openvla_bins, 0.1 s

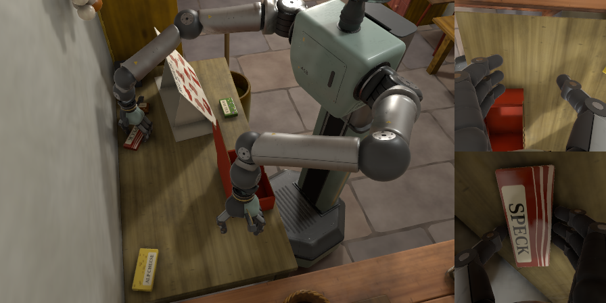R -370 -76 1442, -1 61 79, 97 20 -14, 64, tips 0 -42 145, 23 40 147, 0 39 147, -23 40 147. L 36 220 1029, -4 71 70, -98 11 -16, 74, tips 0 47 145, 23 -44 147, 0 -45 147, -23 -44 147. Base. Camera 1961, 1 -61 -79

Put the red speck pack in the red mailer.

128 128 128 128 128 128 111 128 128 128 128 127 128 128 127 128 128 127 128 128 128 128 128 128 128 149 128 128 128 128 128 128 128 128 128 128 128 128 128 128 128
